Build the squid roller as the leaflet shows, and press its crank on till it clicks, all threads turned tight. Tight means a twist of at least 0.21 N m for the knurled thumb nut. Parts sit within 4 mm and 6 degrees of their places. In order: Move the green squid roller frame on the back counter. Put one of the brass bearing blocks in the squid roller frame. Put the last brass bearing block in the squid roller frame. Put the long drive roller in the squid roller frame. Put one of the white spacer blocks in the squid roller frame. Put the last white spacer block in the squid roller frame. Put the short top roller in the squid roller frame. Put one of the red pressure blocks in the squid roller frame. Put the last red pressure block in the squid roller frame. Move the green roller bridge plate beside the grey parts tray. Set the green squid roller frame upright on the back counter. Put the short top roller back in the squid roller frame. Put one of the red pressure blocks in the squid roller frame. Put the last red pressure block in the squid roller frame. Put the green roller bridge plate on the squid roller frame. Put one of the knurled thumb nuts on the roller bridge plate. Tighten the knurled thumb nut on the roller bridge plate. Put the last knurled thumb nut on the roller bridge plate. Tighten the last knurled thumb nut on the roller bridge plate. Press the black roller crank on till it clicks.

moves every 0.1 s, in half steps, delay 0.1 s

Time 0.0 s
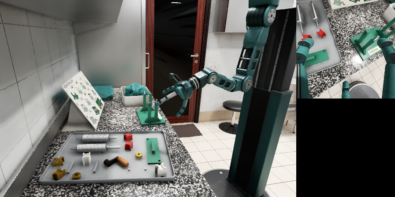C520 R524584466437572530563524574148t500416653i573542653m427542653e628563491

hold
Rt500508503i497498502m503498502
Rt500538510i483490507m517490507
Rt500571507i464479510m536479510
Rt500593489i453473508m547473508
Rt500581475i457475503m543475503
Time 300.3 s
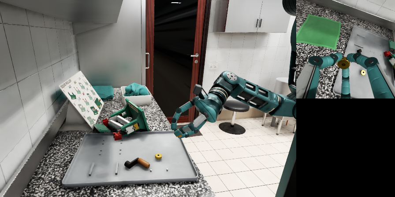C520 R521573378423562488499518598023t500482653i510506652m475515653e626557390

B501500458
R512494499 B499500449
B499500441
B500500435
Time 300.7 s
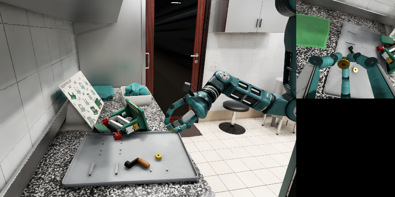C520 R518574392422563497511518598023t500482653i510506652m475515653e625557390

R494502502 B500500430
B500500425
B500500421
B500500420
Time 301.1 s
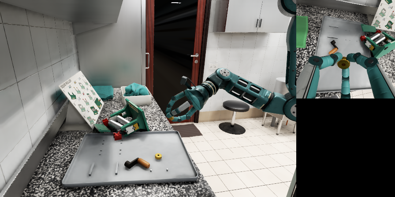C520 R521574415423563513531518593023t500482653i510506652m475515653e626557390

B500500420
R502498500 B500500423
B500500426
B500500430
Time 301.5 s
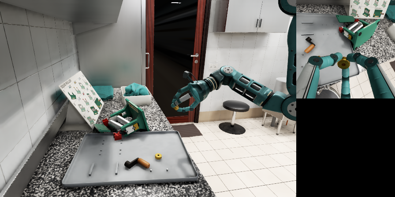C520 R531574439428563531552518583023t500482653i510506652m475515653e626557391

B500500437
B500500445
B500500453
B500500462
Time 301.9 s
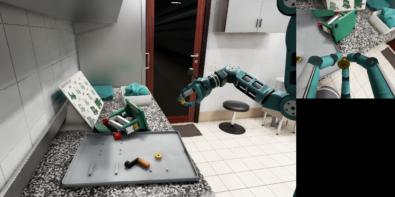C520 R542574457436563544567518572023t500482653i510506652m475515653e627557391

R498500498 B500500473
B500500484
R498500498
hold
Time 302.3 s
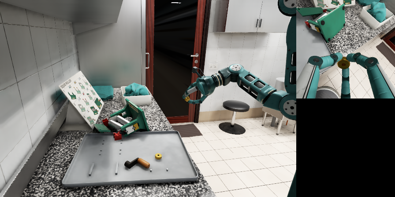C520 R548574465440563550573518565023t500482653i510506652m475515653e627557392

hold
hold
hold
R488504509496496496500
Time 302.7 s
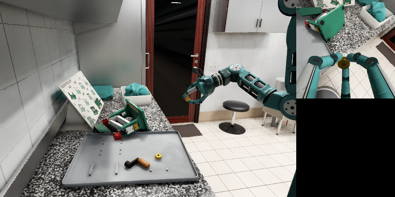C520 R548574465440563550573518565023t500482653i510506652m475515653e627557392

R475510517491492490500
R463512526489490487500
R460512532487488483500
R454512536485488479500
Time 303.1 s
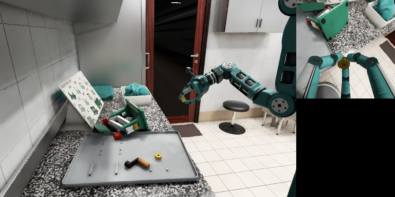C520 R542576468442570542571517569023t500482653i510506652m475515653e622559400

R450510539483488475500
R450508539483488473500
R450508537483488473500
R452510533483488473500
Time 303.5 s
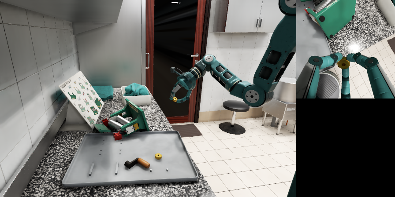C520 R532579476454584528567513573023t500482653i510506652m475515653e609557421

R452508531484488471500
R455508526486488471500
R457506520486490471500
R461508514486490471500
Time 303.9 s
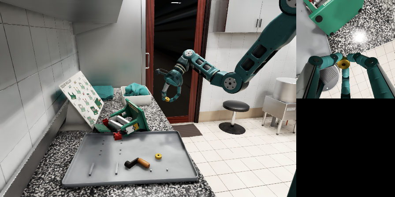C520 R523581482472595514563507578023t500482653i510506652m475515653e593549438

R464508510487490473500
R472508505489490475500
R480504501491492476500
R486504497493494480500
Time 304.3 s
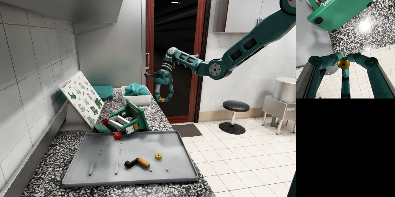C520 R516583484491600503558502582023t500482653i510506652m475515653e578536449

R490502495495494486500
R496500496498496492500
hold
hold
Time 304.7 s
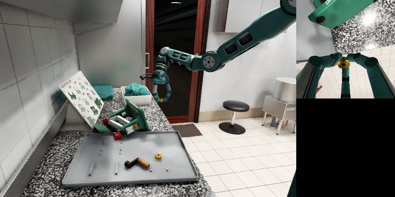C520 R514584483501600500555500583023t500482653i510506652m475515653e571528452

hold
R497510490502500504500
R493522480504500508500
R490530470505500510500
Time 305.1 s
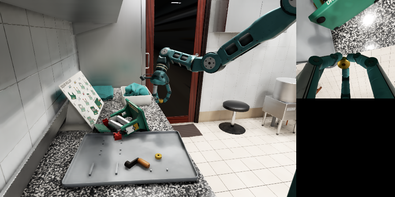C520 R514585482499600501555500583023t500482653i510506652m475515653e572529451

R488534465507500512500
R490540454507500514500
R491546444507500514500
R495550434507500514500
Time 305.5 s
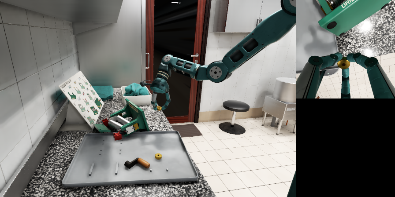C520 R511593473490599505555501583023t500482653i510506652m475515653e576538443

R498552424505500512500
R504550418
R508548419498500498500
R508546425496500492500
